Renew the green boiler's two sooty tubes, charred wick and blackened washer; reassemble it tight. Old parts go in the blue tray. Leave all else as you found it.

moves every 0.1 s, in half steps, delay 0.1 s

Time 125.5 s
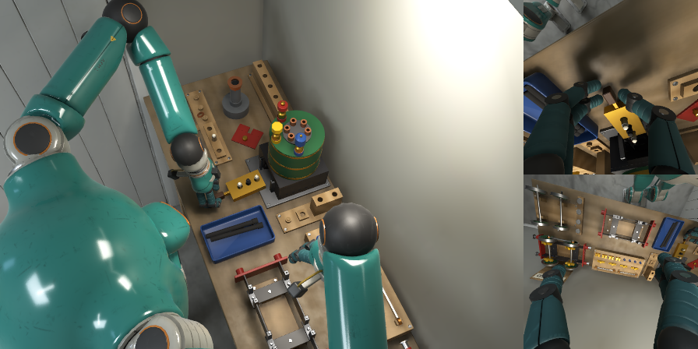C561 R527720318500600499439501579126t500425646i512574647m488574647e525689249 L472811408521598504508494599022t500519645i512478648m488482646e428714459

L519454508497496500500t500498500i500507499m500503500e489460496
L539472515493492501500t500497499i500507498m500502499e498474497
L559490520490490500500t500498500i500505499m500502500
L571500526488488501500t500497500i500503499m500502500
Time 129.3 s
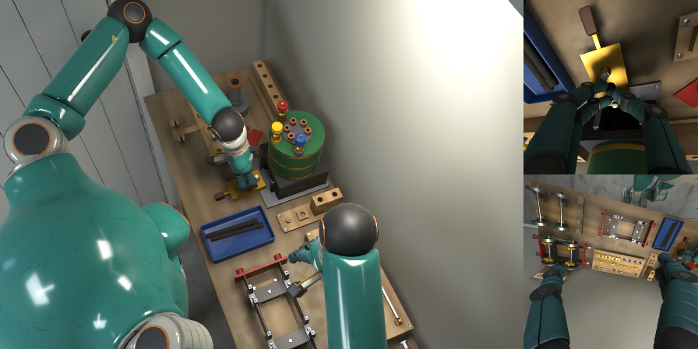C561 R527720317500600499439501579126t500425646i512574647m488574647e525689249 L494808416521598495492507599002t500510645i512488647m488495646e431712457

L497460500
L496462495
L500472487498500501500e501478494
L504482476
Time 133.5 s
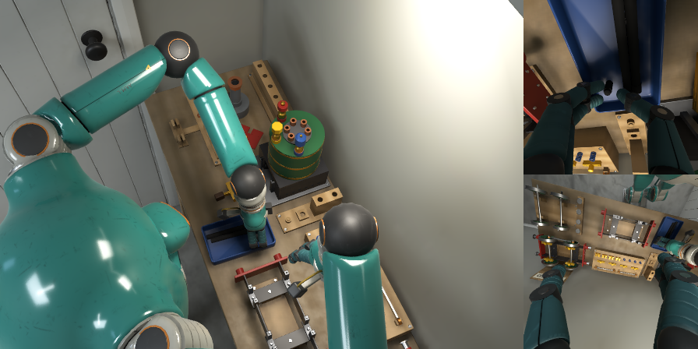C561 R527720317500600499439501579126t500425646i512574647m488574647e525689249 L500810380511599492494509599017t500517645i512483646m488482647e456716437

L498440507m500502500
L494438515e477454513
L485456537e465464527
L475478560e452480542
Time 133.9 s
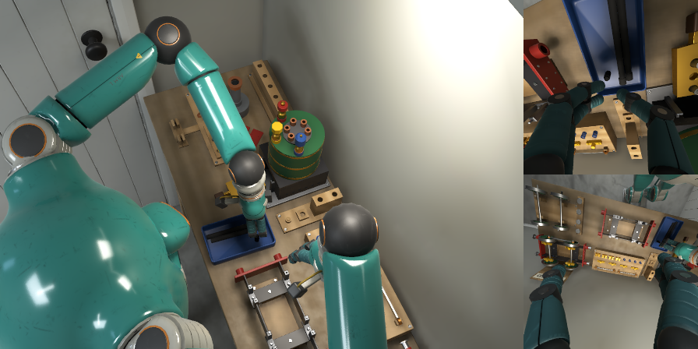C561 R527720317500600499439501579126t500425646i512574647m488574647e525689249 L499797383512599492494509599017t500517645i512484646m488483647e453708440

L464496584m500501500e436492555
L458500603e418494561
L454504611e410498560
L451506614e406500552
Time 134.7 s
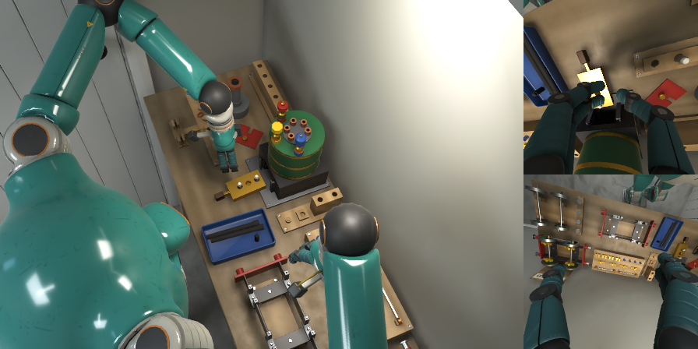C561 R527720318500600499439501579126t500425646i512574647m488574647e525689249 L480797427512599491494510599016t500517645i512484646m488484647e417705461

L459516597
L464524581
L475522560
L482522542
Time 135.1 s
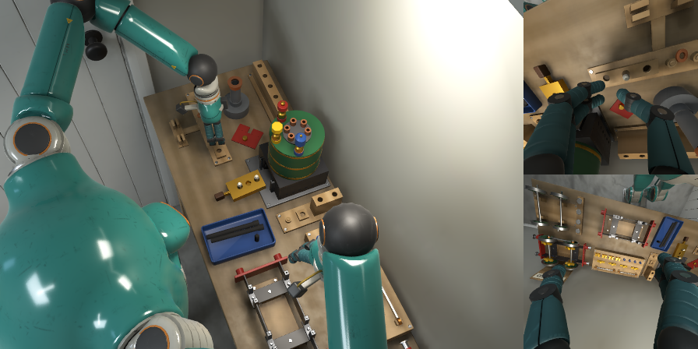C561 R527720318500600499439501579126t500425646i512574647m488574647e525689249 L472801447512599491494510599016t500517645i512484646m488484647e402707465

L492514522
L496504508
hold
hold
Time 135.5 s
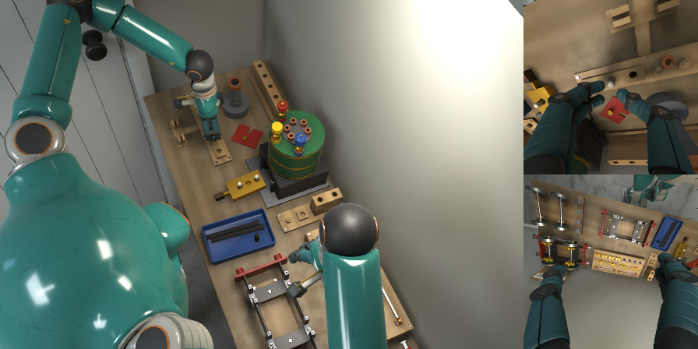C561 R527720317500600499439501579126t500425646i512574647m488574647e525689249 L470803451512599491494510599016t500517645i512484646m488484647e400709465

L502500499
hold
hold
L504508499
L506516498
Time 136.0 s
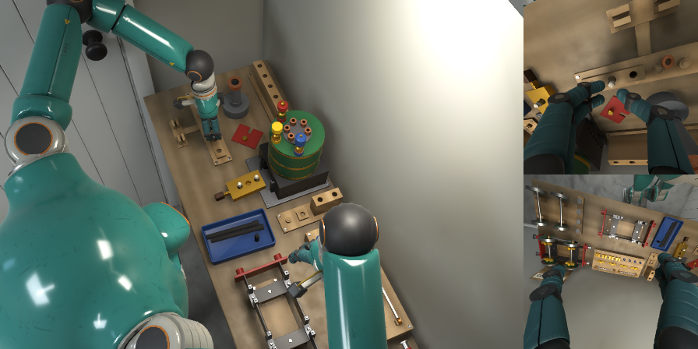C561 R527720317500600499439501579126t500425646i512574647m488574647e525689249 L470803451512599491494509599016t500517645i512484646m488484647e400708465

L504522499
L502522499
L500520500
L500518500
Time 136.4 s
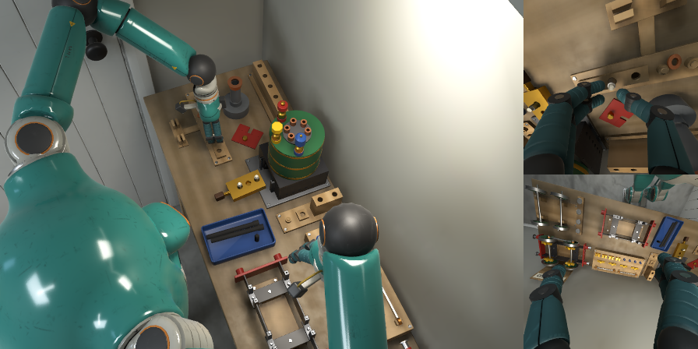C561 R527720318500600499439501579126t500425646i512574647m488574647e525689249 L471807451511599491494510599016t500517645i512484646m488484647e402711465

L500512500
hold
hold
Lt500496500i500504500m500505500
Lt500495500m500506500
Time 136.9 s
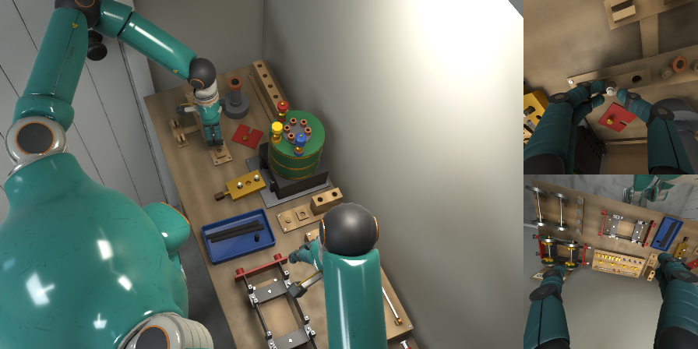C561 R527720317500600499439501579126t500425646i512574647m488574647e525689249 L471810451512599491494509599016t500517645i512484646m488484647e403712466

Lt500495500i500504500m500506499
Lt500495500i500505500m500506499
Lt500495500m500506500
Lt500501500i500499500
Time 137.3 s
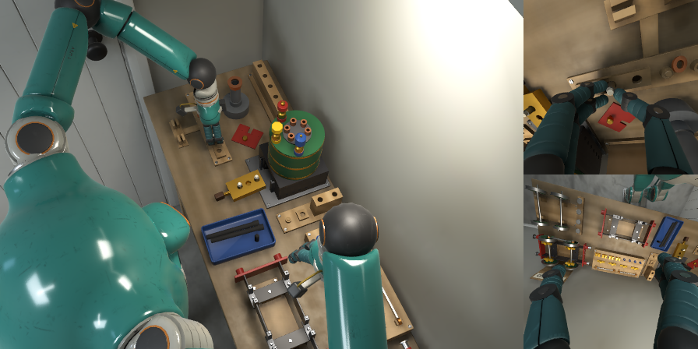C561 R527720317500600499439501579126t500425646i512574647m488574647e525689249 L471810451512599491494509599006t500512646i512488647m488490646e403712466

Lt500498499i500502499m500500499
Lt500495498i500505498m500501499
Lt500494498m500501499
hold
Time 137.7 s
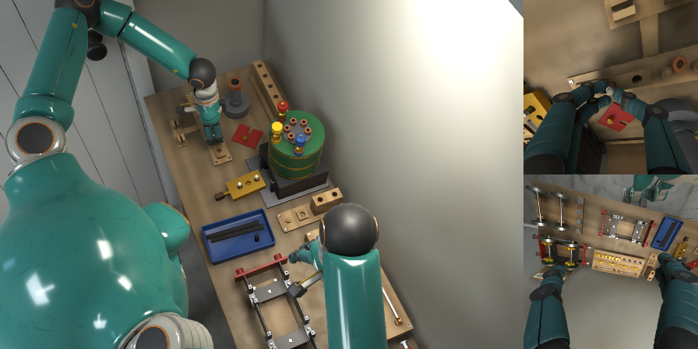C561 R527720317500600499439501579126t500425646i512574647m488574647e525689249 L471810451512599491494509599003t500511646i512488647m488494646e403712466

hold
L500480500i500506498
L502460499
L507454489e496474495
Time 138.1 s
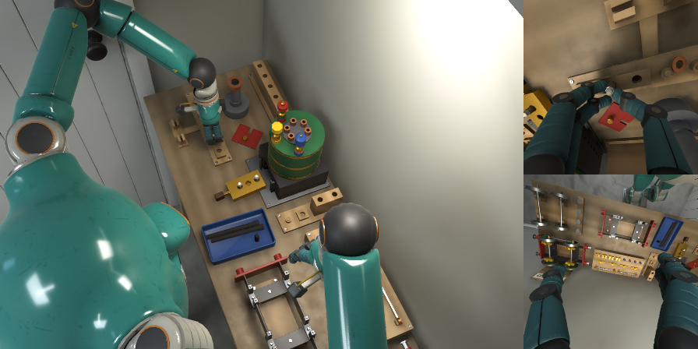C561 R527720318500600499439501579126t500425646i512574647m488574647e525689249 L471808451512599491494509599002t500510645i512488647m488495646e402711465

L514460479e504474495
L527472459500498497500e521482494
L538486441501498494500
L552492420502498493500
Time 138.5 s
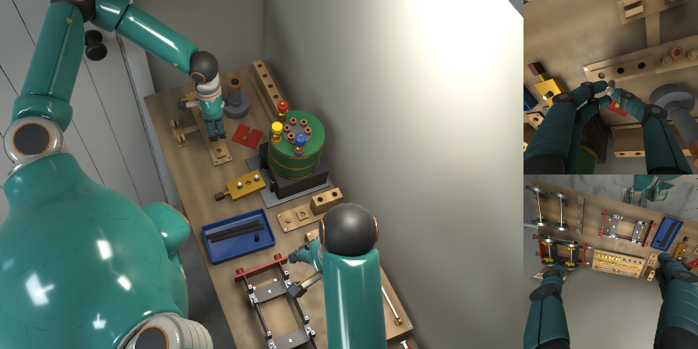C561 R526720317500600499439501579126t500425646i512574647m488574647e525689249 L475800446513599492493509599002t500510645i512488647m488495646e403706464

L562492407504498492500
L560492411501498492500
L550494424501498492500e564496478
L536496442501498494500e553494480
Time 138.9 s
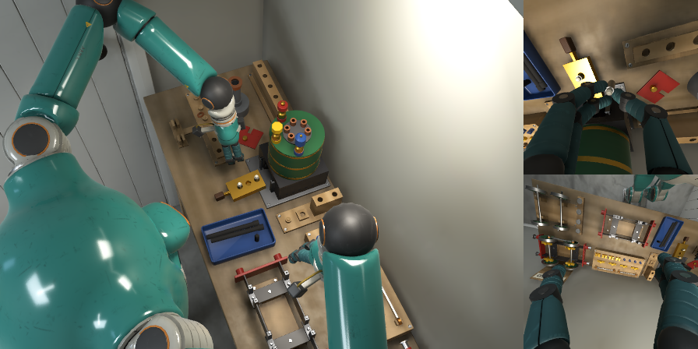C561 R527720317500600499439501579126t500425646i512574647m488574647e525689249 L487798427518598494492508599002t500510645i512488647m488495646e418706461

L525500458
L518512474500500497500
L511520484
L504530492
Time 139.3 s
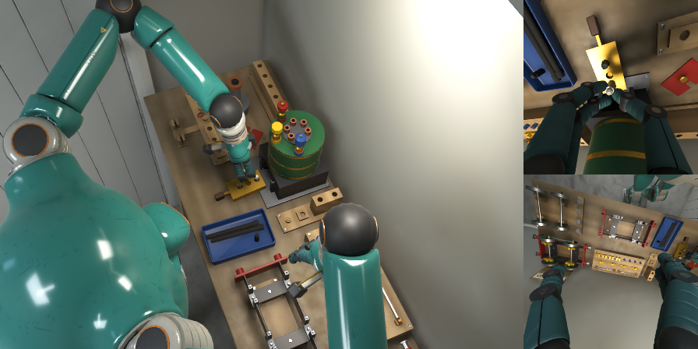C561 R527720317500600499439501579126t500425646i512574647m488574647e525689249 L493798417521598494492507599002t500510645i512488647m488495646e427706458

L500532497
L500520500
hold
hold
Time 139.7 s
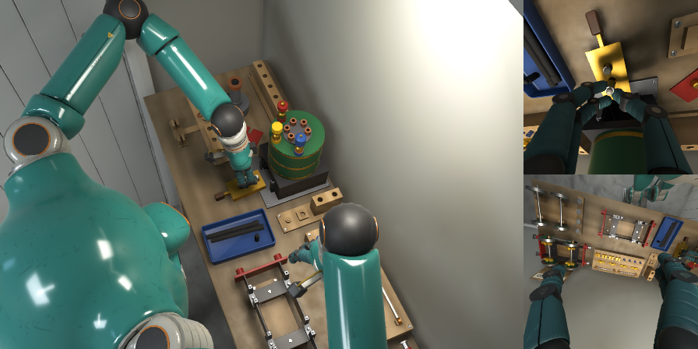C561 R527720318500600499439501579126t500425646i512574647m488574647e525689249 L494804416521598494492508599002t500510645i512488647m488495646e429710458

hold
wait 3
L500502503494500502500
L501504504489500506500
L502504503
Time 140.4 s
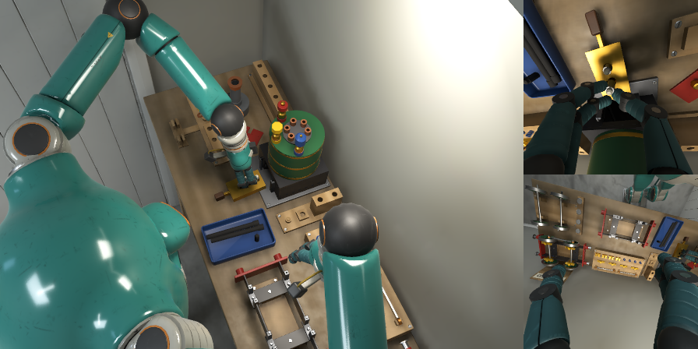C561 R527720317500600499439501579126t500425646i512574647m488574647e525689249 L494804416521598493492509599002t500510645i512488647m488495646e429710458

L503504500
L502508499
L500514500
L500518500
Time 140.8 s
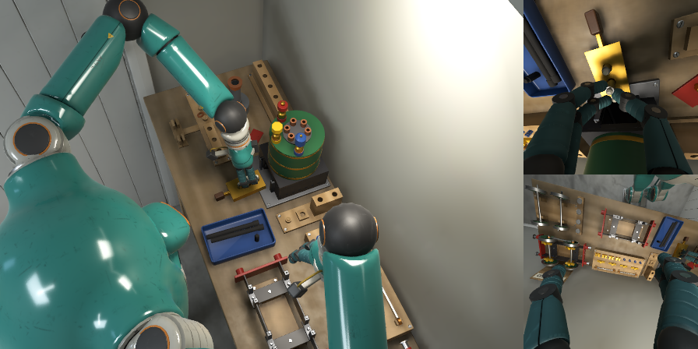C561 R527720317500600499439501579126t500425646i512574647m488574647e525689249 L494805417519598490492512599002t500510645i512488647m488495646e429712458

L503518500
hold
L500504500
hold
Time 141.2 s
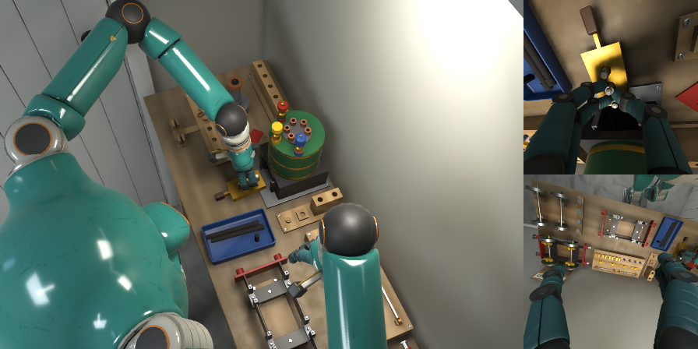C561 R526720317500600499439501579126t500425646i512574647m488574647e525689249 L494808417519598490492512599001t500509645i512487647m488495646e430714458

hold
hold
L500500500
Lt500498499
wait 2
Lt500498500i500504499
Lt500499500i500501500
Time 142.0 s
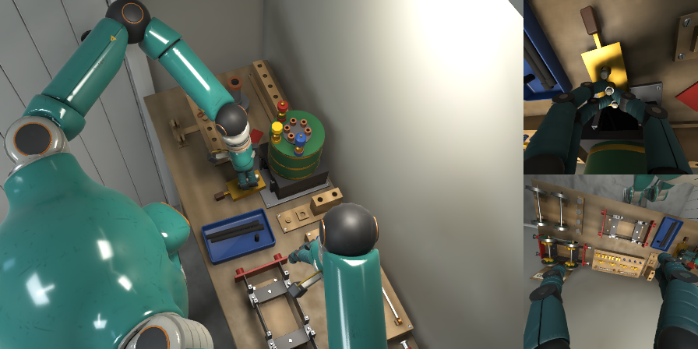C561 R527720317500600499439501579126t500425646i512574647m488574647e525689249 L494808417519598490492512599002t500510645i512488647m488495646e430714458

Lt500501500i500499500m500499500
Lt500503500i500498500m500497500
Lt500504500i500497499m500495500
Lt500506500i500495499m500492500
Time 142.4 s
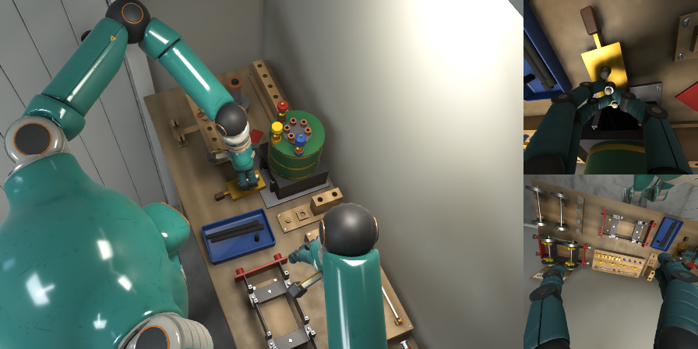C561 R527720317500600499439501579126t500425646i512574647m488574647e525689249 L494808417519598490492512599004t500510645i512485648m488494646e430714458

Lt500507501i500497500m500493501
Lt500507501i500501500m500494501
L500494500t500506501i500502500
L500478500t500505501
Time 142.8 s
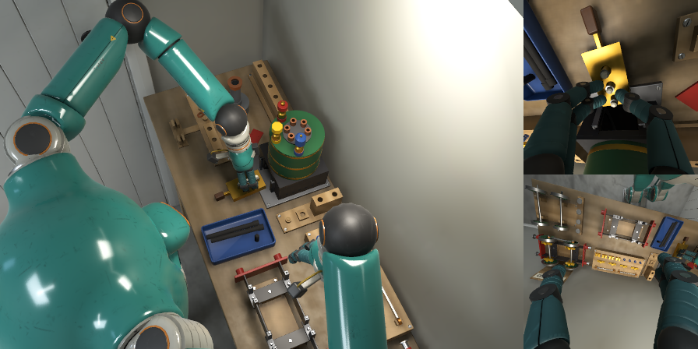C561 R527720317500600499439501579126t500425646i512574647m488574647e525689249 L494808417519598490492512599014t500515645i512482647m488486646e430714458

L497464500t500501500
L489466496502502499500t500498500
L476480488504506499500t500500499i500498500m500498500
L457500480510508500500t500501500
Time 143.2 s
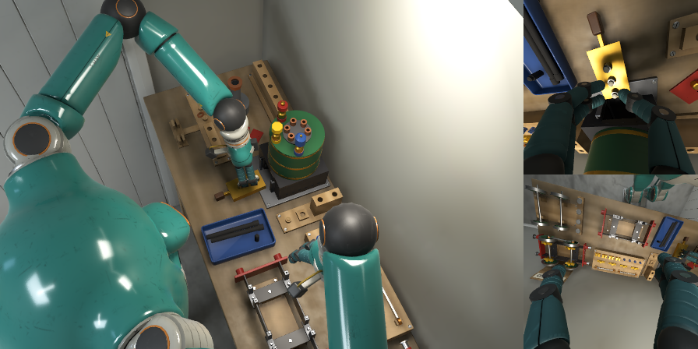C561 R527720317500600499439501579126t500425646i512574647m488574647e525689249 L493802416519598490492511599018t500519646i512484647m488484646e427710458

L440514475514510499500t500501500m500498500
L427522468518512497500e498498501
L427524468516512498500e504506499
L442518474513510500500e507512499
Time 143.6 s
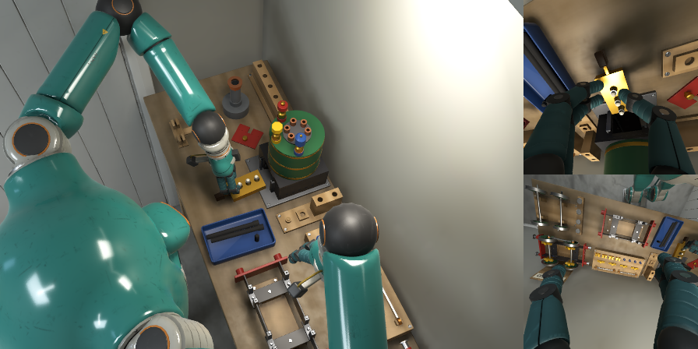C561 R527720318500600499439501579126t500425646i512574647m488574647e525689249 L481804411520598499500501600020t500519645i512482647m488482646e426709459

L462512484510506500500e506510501
L481506492
hold
hold
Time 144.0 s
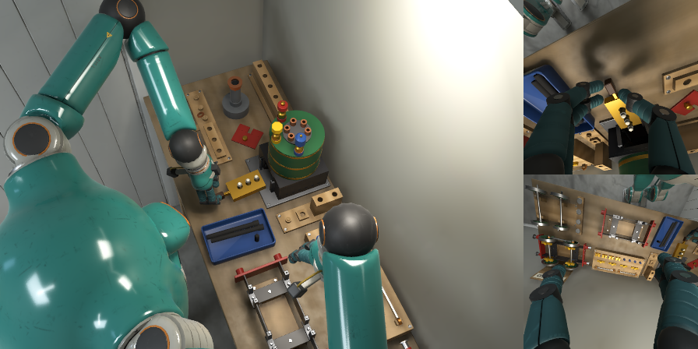C561 R527720317500600499439501579126t500425646i512574647m488574647e525689249 L472807408521598505505494600020t500519645i512482647m488482647e427711459

hold
hold
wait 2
L498516501
L498532501500502500500
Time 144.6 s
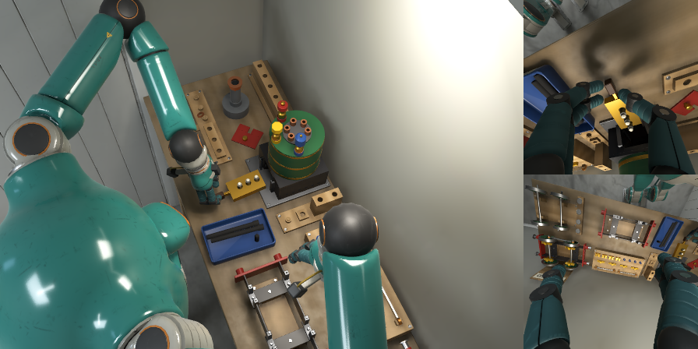C561 R527720317500600499439501579126t500425646i512574647m488574647e525689249 L472807408521598505505494600020t500519645i512482647m488482647e427711459

L498538501
L498532501
L497518500e504510499
hold
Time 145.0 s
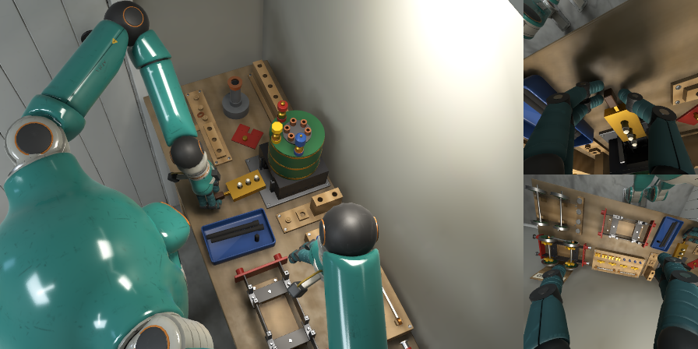C561 R527720317500600499439501579126t500425646i512574647m488574647e525689249 L471814408521598504506494600020t500519645i512483646m488482647e428717459

Lt500495500i500504501m500505500
hold
Lt500495500m500505500
Lt500495500i500505500m500505500
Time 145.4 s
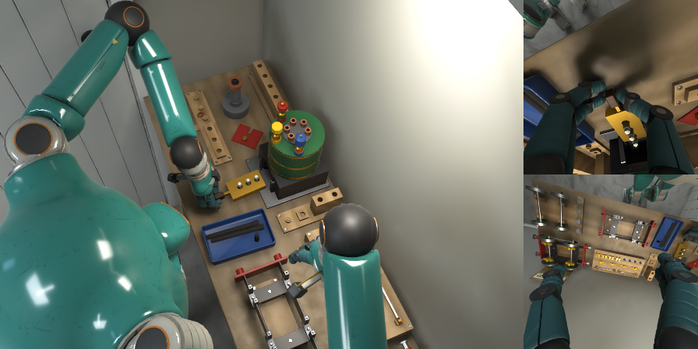C561 R527720317500600499439501579126t500425646i512574647m488574647e525689249 L471814407521598504506494600013t500515645i512485646m488486647e428716459

Lt500495500i500505500m500505500
Lt500501500i500505500m500501500
Li500504500m500500499
L500504503i500504500
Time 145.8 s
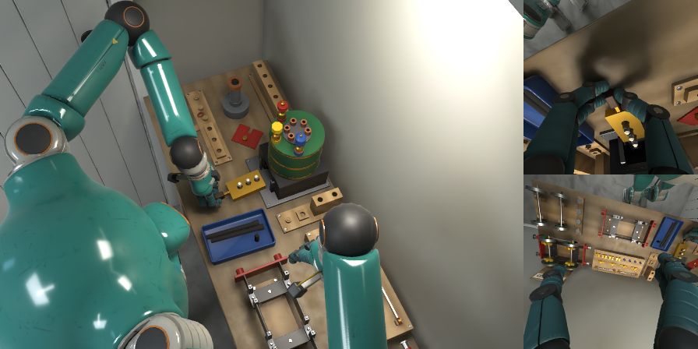C561 R527720317500600499439501579126t500425646i512574647m488574647e525689249 L471814407521598504506494600008t500514646i512490646m488487647e428716459

Li500504501
Li500503501
Lt500496499i500499500m500502500
L500504503t500492497i500502498m500506498
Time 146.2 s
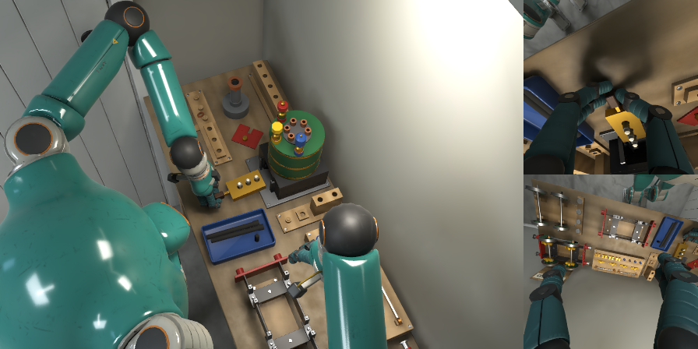C561 R526720317500600499439501579126t500425646i512574647m488574647e525689249 L471814407521598505506494600007t500515646i512495646m488487646e429716459

Lt500489495i500505497m500509497
Lt500490496i500506498
Lt500493497i500502499
Lt500497499i500498501m500506498
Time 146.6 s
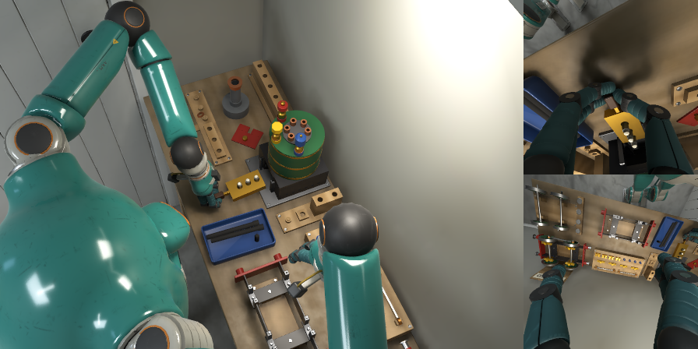C561 R527720318500600499439501579126t500425646i512574647m488574647e525689249 L471815408521598505506494600001t500511644i512499644m488487646e429717459

Lt500498500i500496502
Lm500505498
Lt500497499i500499500
L498496501500502500500t500495498i500501500m500507498
L500488503500504500500t500494497i500502499m500508497
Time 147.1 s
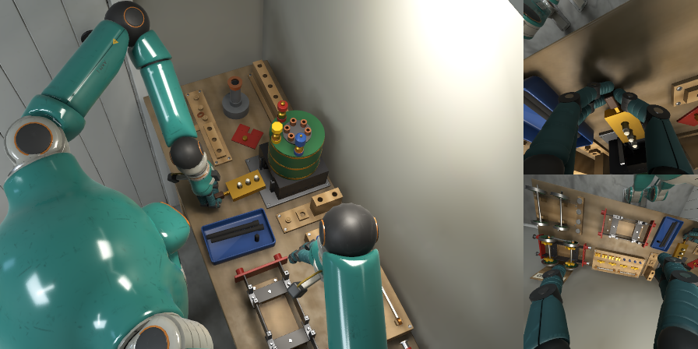C561 R527720317500600499439501579126t500425646i512574647m488574647e525689249 L471815408521598505506494600003t500512645i512496645m488487646e428717459

L502486503500504500500t500497499i500499500m500505498
L508490504500504500500
L511494504
hold
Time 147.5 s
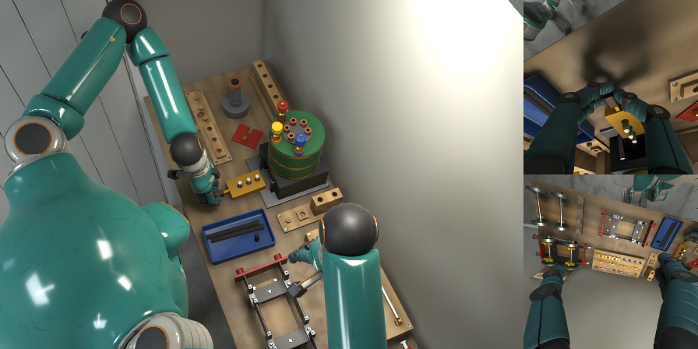C561 R526720317500600499439501579126t500425646i512574647m488574647e525689249 L472813408521598504508494599003t500512645i512496645m488487647e427715459

Lt500496498m500506498
Lt500495498i500501500m500507498
Lt500494497i500502499m500508497
Lt500493497i500503499m500509497
Lt500492497i500503499m500510496
Li500503499
Lt500492497m500511496
hold
